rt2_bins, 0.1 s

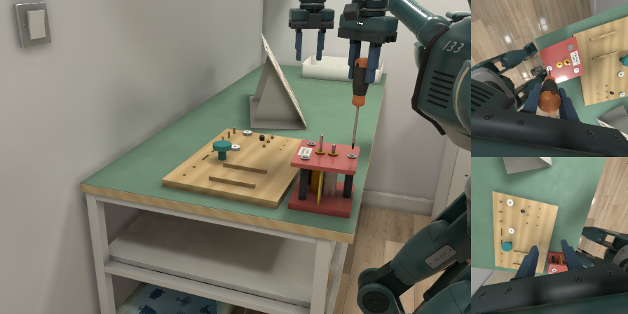R 401 -262 1091, -1 0 -100, -97 -26 1, 44. L 277 8 1103, 0 0 -100, 77 -64 0, 32. Base. Camera 351 989 1310, 18 -90 -39, -98 -20 1

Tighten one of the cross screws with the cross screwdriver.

0 128 128 128 128 128 128 152 128 128 127 128 128 128 255 128 128 128
